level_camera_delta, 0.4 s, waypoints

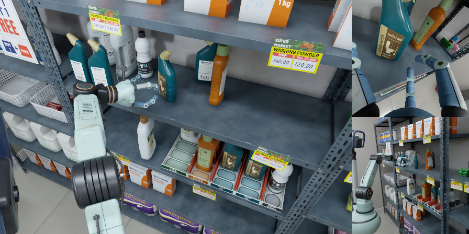R -83 584 754, 85 26 45, 46 0 -89, 87, tips 0 -113 127, 18 10 146, -18 10 147. Base. Camera 1071, 0 69 72, 100 0 0

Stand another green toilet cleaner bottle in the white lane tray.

R564501553500497499501t500500500i500500500m500500500 B500500500
